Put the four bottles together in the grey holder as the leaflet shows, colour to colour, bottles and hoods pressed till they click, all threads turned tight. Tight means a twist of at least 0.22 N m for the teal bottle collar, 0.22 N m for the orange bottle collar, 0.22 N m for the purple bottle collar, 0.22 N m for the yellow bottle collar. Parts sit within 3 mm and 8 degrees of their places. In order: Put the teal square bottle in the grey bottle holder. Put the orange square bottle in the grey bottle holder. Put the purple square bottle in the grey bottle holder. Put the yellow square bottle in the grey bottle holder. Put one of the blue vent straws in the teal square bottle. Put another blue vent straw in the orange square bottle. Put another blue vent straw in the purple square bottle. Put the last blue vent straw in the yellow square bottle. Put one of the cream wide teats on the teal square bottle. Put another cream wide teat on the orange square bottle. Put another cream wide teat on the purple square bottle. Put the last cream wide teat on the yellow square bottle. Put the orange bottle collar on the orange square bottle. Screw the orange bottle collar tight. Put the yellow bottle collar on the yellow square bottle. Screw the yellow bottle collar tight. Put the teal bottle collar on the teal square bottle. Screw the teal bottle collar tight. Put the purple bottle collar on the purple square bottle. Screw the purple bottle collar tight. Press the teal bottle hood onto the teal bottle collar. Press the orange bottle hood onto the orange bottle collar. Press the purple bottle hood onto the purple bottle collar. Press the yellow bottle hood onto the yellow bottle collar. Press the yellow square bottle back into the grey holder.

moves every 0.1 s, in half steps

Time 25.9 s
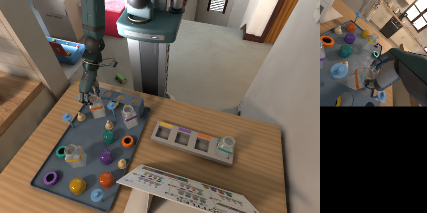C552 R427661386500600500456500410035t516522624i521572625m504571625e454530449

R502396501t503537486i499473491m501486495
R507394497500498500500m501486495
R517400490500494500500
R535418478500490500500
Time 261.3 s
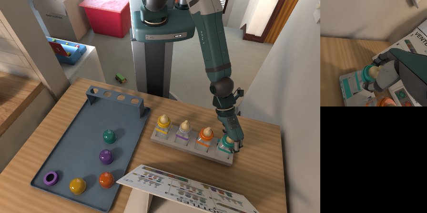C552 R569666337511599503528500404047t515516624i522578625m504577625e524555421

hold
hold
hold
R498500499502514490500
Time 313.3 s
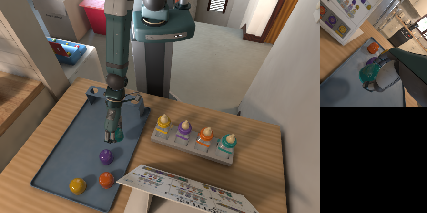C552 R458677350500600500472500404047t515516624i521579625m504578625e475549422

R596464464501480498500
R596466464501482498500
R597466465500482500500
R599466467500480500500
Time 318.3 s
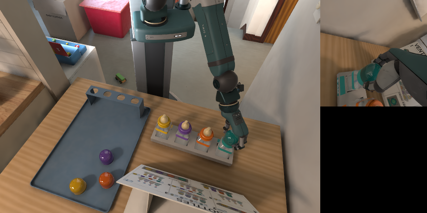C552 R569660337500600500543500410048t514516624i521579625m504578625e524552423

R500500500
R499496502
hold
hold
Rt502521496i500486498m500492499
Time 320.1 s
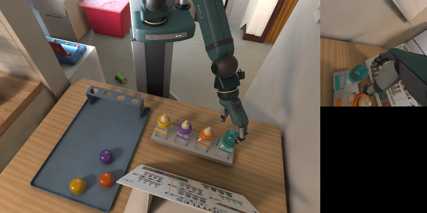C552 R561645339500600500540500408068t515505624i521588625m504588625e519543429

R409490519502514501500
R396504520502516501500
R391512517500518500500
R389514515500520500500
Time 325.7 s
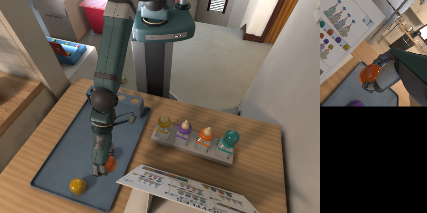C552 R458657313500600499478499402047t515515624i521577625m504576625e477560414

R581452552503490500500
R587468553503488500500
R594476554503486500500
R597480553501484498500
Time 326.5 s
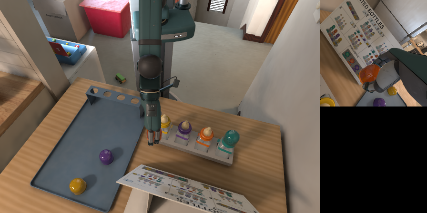C552 R498645334500600500501500400047t514515624i521577625m504576625e493537430

R608480531501480498500
R610480528500480500500
R609480525501480498500t502513498i500492499
R609480522501480498500
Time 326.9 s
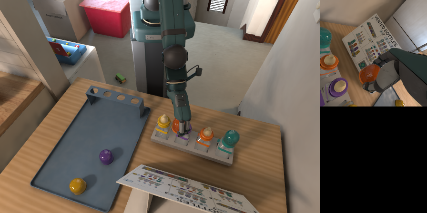C552 R521641340500600500516500401047t514515624i521577625m504576625e501533435

R611482519500480500500
R611484516500480500500
R596500513500482500500
R578520511500486500500
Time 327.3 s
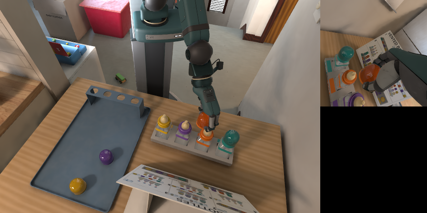C552 R542640344500600500530500405047t515515624i521577625m504576625e509533437

R551534507501492498500
R527538504
R510524502
hold
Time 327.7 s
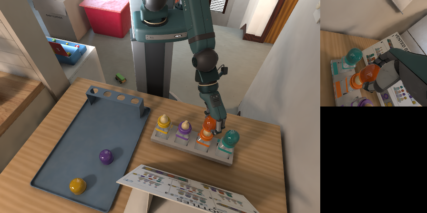C552 R548646344500600500532500405047t515515624i521577625m504576625e512536434

R502500501
hold
R500504500
R499518502498500499500
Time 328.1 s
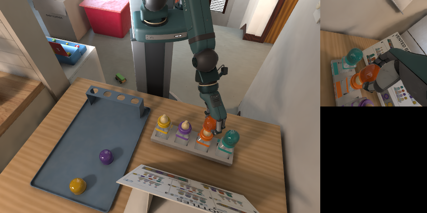C552 R548647344500600500532500405047t515515624i521577625m504576625e512536434

R499534502500502497500
R500546500500502497500
R500552500
R500544500
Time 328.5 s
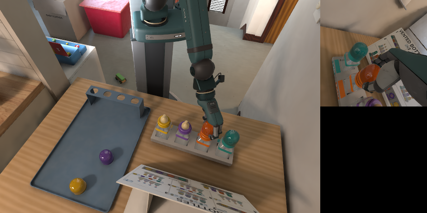C552 R548657345501600500531499405048t515514624i521577626m504576625e514541430

R500530500
R500514500
R499506502
hold
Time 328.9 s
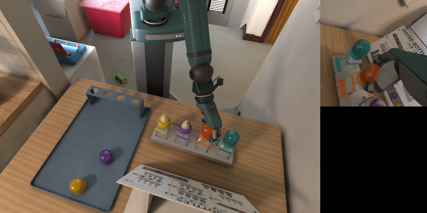C552 R548660344502600499531499405049t515514624i521578626m504577625e515543428

hold
R500510500t501518498i500488498m500494499
R500520500t502530493i499480495m500489497
R500524503t504540488i499474493m500486496
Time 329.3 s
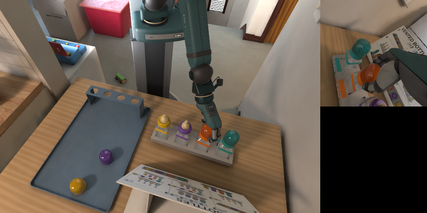C552 R548660344502600499531498405048t514514624i521577625m504576625e515543427

R500526503
R499526502
hold
R500516503
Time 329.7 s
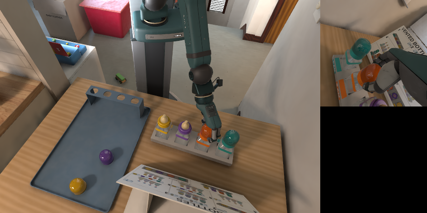C552 R548661344502600499531498405048t514514624i521577625m503576625e515544427

R500510503
R500510503
R500510503
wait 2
R499506502
R500504500
R502500501
R502496501
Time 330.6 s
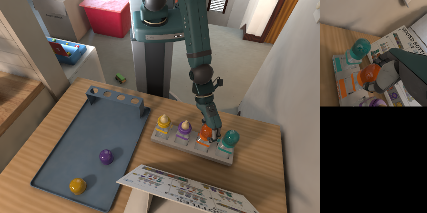C552 R548660344502600500531499405048t514514624i521577625m503577625e515543427

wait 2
Rt502521497i500487498m501493499
Rt500499500i500499500m500499500
Rt500498500i500502500m500502500
Rt500496500i500504500m500504500
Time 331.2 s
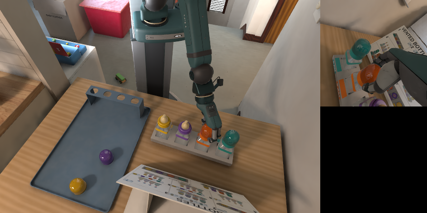C552 R548660344502600500531499405053t514512624i521580625m503579625e515543427

Rt501494500i500507500m500507500
R500498500t501496500i500507500m500506500
Rt501499500i500502500m501503500
Rt501502500i500499500m501500500
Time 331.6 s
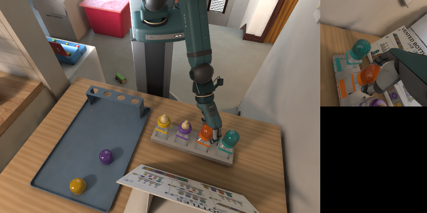C552 R548660344502600500531499405062t515508624i521586625m504585625e515543427

R497486500500500500500t500497500i500502500m500504500
R493462500t500497500m500504500
R480446498500504500500
R462444495500508500500
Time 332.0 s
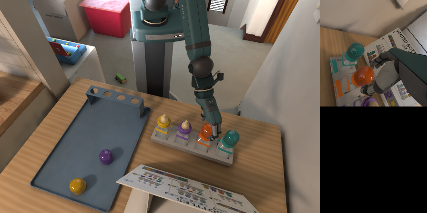C552 R545651344502600499529499404067t515506624i521588625m504588625e513539431

R441458493502510501500
R420476488502514501500
R407494486500518500500
R400510486500520500500
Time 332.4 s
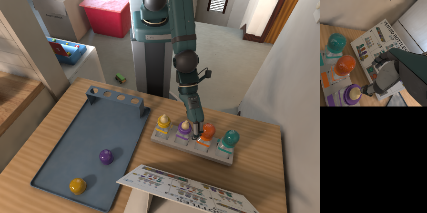C552 R527647342502600499518499402068t515506624i521588625m504588625e506535433

R397520487500518500500
R397522484502518501500
R395520486502518501500
R395520486499518502500
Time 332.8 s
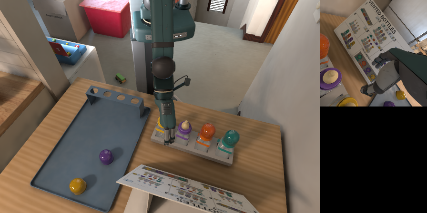C552 R505652339501600500504500400068t515506624i521588625m504588625e498537430

R395522486499518502500
R394522487500520500500
R394522487500518500500
R394522487499518502500
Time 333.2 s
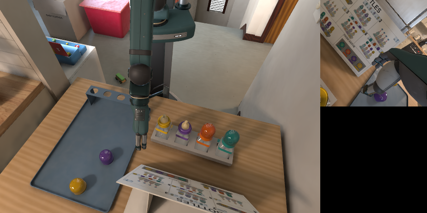C552 R483656335501600500489500401068t515506624i521588625m504588625e489540426

R394522487500518500500
R395522486500518500500
R396524488500516503500
R396526488500516503500
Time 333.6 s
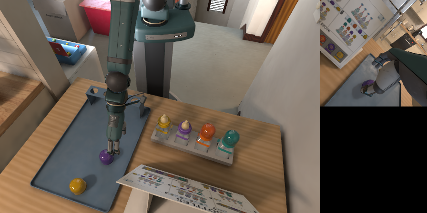C552 R461662332500600500476500403068t515506624i521588625m504588625e480546423

R406534488499514502500
R419546490499512502500
R441552493500508500500
R467548499500506500500
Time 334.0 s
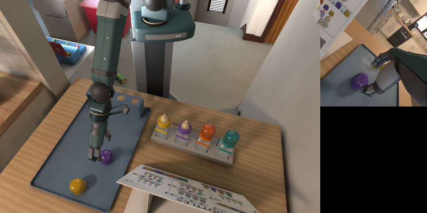C552 R446672330500600501468501405068t515506624i521588625m504588625e471556418

R487532501
R496514502
hold
hold
hold
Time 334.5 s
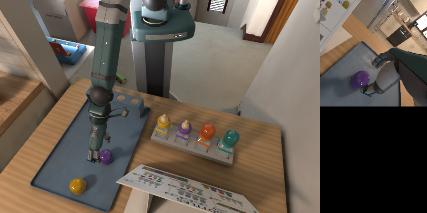C552 R445675330500600500468500405068t515506624i521588625m504588625e470558417

R498520499
R498540499
R500554500
R500558500t500506500i500495500m500495500
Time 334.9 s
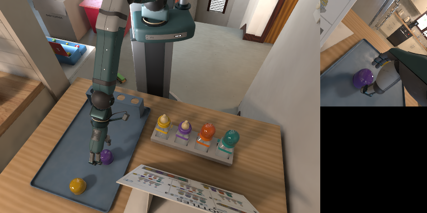C552 R445682330500600501468501405068t515506624i521588625m504588625e469564414

R500550500
R500536500t500506500i500495500m500495500
R500520500t500505500i500495500m500495500
Rt500504500i500495500m500495500
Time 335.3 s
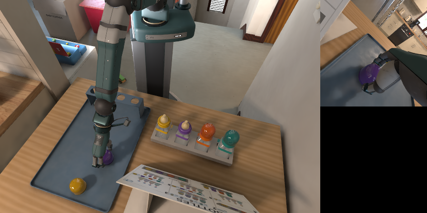C552 R445691330500600500468501405055t515512624i521582625m504582625e468570411

Rt500504500i500495500m500495500
Rt500499500i500501500m500495500
Rt500503500i500498500m500499500
Rt501509499i500495499m500499499
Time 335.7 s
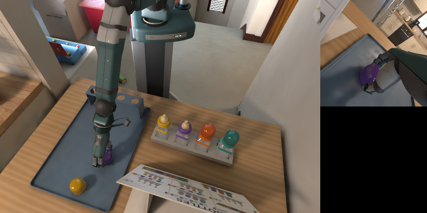C552 R445691330500600500468500405052t515512624i521580625m504579626e468570411

Rt501515499i500491499m500498499
Rm500496499
R502496501t501514498i499491499m500495499
R512476504500498500500m500494499
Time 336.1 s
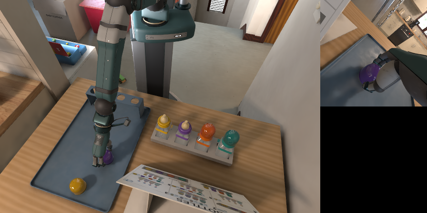C552 R445690330500600500468500405048t515516624i521579625m504579625e468569412

R527454507500496500500
R553442515500492500500i500491499
R576442521500488500500
R590442521500486500500
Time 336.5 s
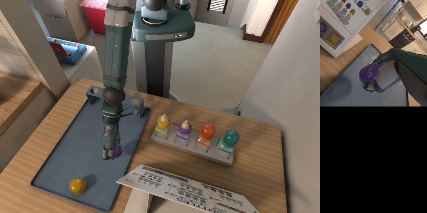C552 R458677334500600500475500403047t515516624i521578625m504578625e474558416

R594442522500484500500
R593444524503484500500
R596444523503484500500
R598444524501482498500
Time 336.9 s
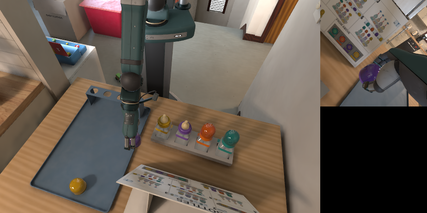C552 R478665339500600500487500401047t515516624i521578625m504578625e484545422

R598444524501482498500
R596444523501482498500
R597444522501482498500
R597444522501482498500t500512499
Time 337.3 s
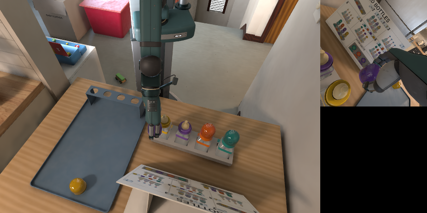C552 R498652344500600500501500400047t515516624i521578625m504578625e493536431

R598444524501482498500
R598444524501480498500
R596450523500480500500
R584472520500484500500
